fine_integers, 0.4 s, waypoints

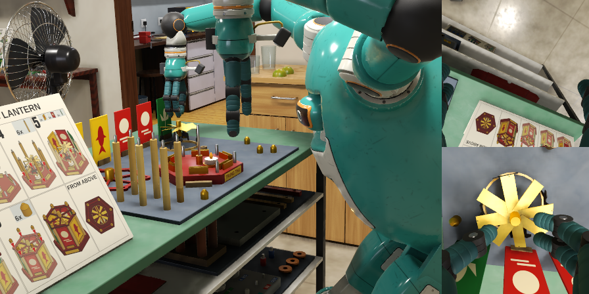R 468 -409 114, 1 5 -100, 28 96 5, 37, tips 0 -28 145, 12 26 146, -12 26 146. L 327 354 254, 0 1 -100, 10 99 1, 126, tips 0 75 145, 12 -74 147, -12 -74 147. Base. Camera 355 1257 445, 0 -97 -26, -100 1 -4
46773,-40893,11426,4461,31056,813,3699,0,-2766,14523,1152,2649,14646,-1151,2638,14612,32718,35420,25391,1650,31364,94,12610,0,7514,14544,1151,-7404,14655,-1151,-7404,14655,0,0,0

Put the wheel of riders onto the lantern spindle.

46899,-40940,10900,4465,31035,782,2871,0,-2366,14523,1151,2149,14646,-1151,2238,14612,32748,35402,25405,1651,31366,96,12610,0,7514,14544,1151,-7404,14655,-1152,-7404,14655,2,-28,-1
